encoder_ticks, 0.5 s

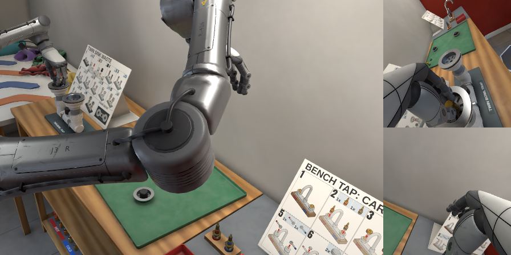R joints 89 54 -48 89 -111 94 -131, 667 -141 489, 0 0 -100, 100 0 0, 104, tips 9 -10 133, 25 112 135, 7 113 135, -11 113 131. L joints 1 78 13 63 111 -94 -84, 403 746 193, 1 -1 -100, -51 86 -1, 10, tips 16 -36 134, 26 -61 136, 7 -63 136, -11 -47 60. Torso joints 847. Base. Camera 239 -785 843, 42 75 -51, 88 -46 5
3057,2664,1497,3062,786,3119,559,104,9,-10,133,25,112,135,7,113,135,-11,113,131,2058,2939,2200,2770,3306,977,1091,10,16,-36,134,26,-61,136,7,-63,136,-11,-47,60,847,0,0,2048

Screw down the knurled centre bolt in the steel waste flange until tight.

3057,2664,1498,3061,787,3119,558,104,9,-10,133,25,112,135,7,113,135,-11,113,131,2139,2934,2147,2712,3284,899,1004,0,16,-50,130,24,-54,133,7,-55,132,-11,-46,61,847,0,0,2048
